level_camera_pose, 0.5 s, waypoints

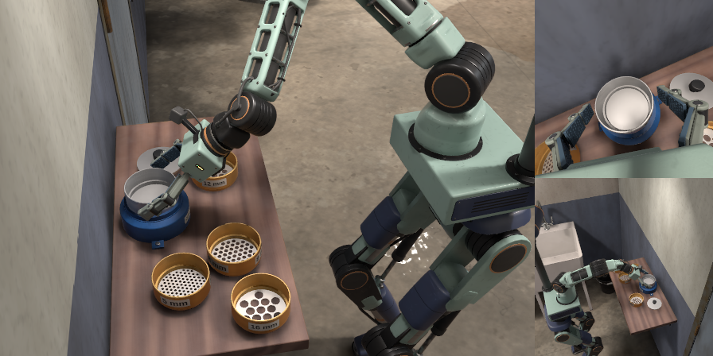R -236 817 881, -74 67 2, 3 0 100, 130. Camera 1748, 0 67 75, 100 0 0
R441704470426567502503500600130

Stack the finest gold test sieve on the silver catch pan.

R455696465426567497496500600130
